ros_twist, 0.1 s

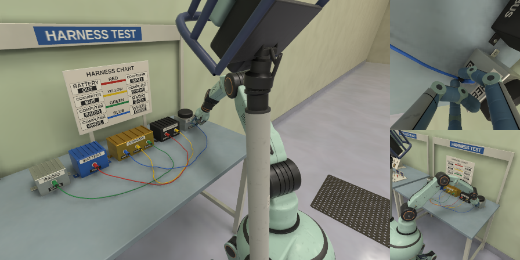R 601 -278 46, 47 0 -88, 88 1 47, 22, tips 0 28 102, 13 7 145, -12 7 145. Base. Camera -214 593 638, 61 -64 -46, -72 -70 2

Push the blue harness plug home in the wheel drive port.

twist: {linear: {x: 0.000, y: 0.000, z: 0.000}, angular: {x: 0.00, y: 0.00, z: 0.00}}
gripper: {position: 0.038}
thumb: {thumb_x: 0.000, thumb_y: -0.001, thumb_z: -0.009}
index: {index_x: 0.039, index_y: 0.000, index_z: 0.014}
middle: {middle_x: -0.057, middle_y: 0.004, middle_z: 0.016}
cmd_vel: {linear: {x: 0.000, y: 0.000}, angular: {z: 0.00}}
